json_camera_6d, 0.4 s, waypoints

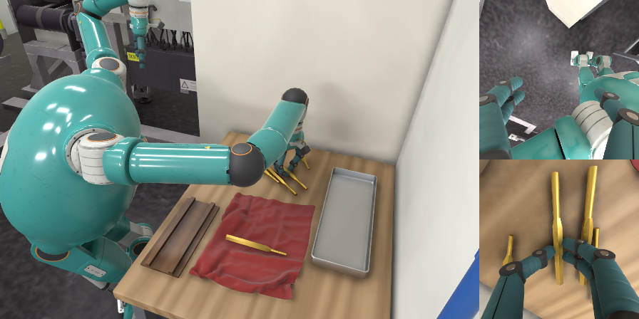R 146 30 1103, -1 80 60, -85 31 -42, 8, tips 0 -14 144, 12 12 146, -12 11 146. L -349 -359 1271, -10 81 57, 25 58 -78, 106, tips 0 62 145, 12 -61 146, -12 -61 146. Base. Camera 1583, 1 -80 -60
{"right": {"position": [0.146, 0.030, 1.103], "rotation": [0.521, 0.517, -0.679, -0.853, 0.308, -0.420], "gripper": 0.008, "thumb": [0.000, -0.014, 0.144], "index": [0.012, 0.012, 0.146], "middle": [-0.012, 0.011, 0.146]}, "left": {"position": [-0.349, -0.359, 1.271], "rotation": [0.962, -0.064, 0.266, 0.253, 0.577, -0.777], "gripper": 0.106, "thumb": [0.000, 0.062, 0.145], "index": [0.012, -0.061, 0.146], "middle": [-0.012, -0.061, 0.146]}, "base": [0.000, 0.000, 0.000]}

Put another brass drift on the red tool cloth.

{"right": {"position": [0.146, 0.019, 1.095], "rotation": [0.521, 0.517, -0.679, -0.853, 0.308, -0.421], "gripper": 0.000, "thumb": [0.000, 0.009, 0.133], "index": [0.012, -0.005, 0.138], "middle": [-0.012, -0.007, 0.138]}, "left": {"position": [-0.349, -0.359, 1.271], "rotation": [0.964, -0.060, 0.258, 0.245, 0.575, -0.781], "gripper": 0.107, "thumb": [0.000, 0.063, 0.145], "index": [0.012, -0.061, 0.147], "middle": [-0.012, -0.062, 0.147]}, "base": [0.000, 0.000, 0.000]}
